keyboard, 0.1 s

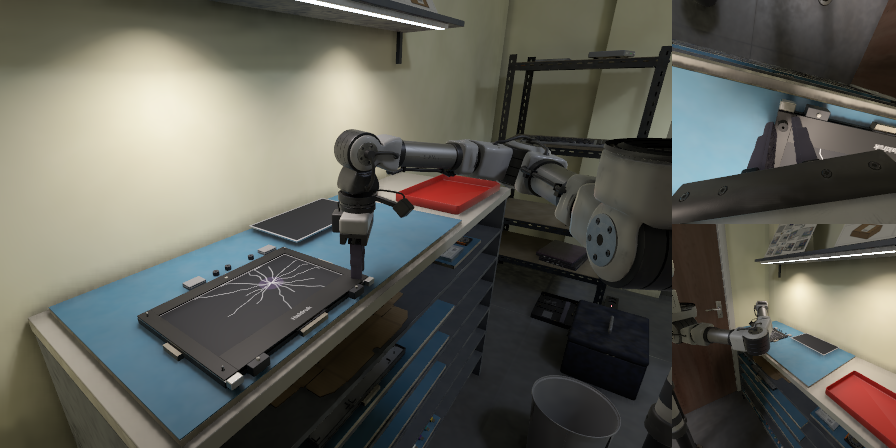R 34 334 627, 0 100 0, -20 0 -98, 21. Base. Camera 376, -1 36 93, 100 2 0

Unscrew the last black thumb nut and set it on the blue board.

> d1 w1 e13
